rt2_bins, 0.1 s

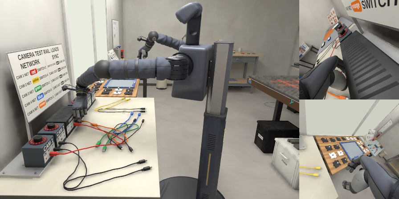R 492 -360 301, 5 6 -100, 82 -58 0, 33, tips 15 22 125, 24 71 125, 6 71 125, -10 40 66, -21 39 60. L 588 286 50, -4 2 -100, 42 -91 -4, 8, tips 11 -36 123, 24 -58 125, 3 -60 125, -10 -43 56, -22 -42 51. Base. Camera -193 1179 544, 35 -88 -31, -93 -38 1

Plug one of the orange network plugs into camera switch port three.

0 128 128 128 128 128 128 166 128 128 128 128 128 128 128 128 128 128 128 128 128 128 128 128 128 128 128 128 128 255 128 128 128 128 128 128 128 128 128 128 128 128 128 128 128 128 128 128
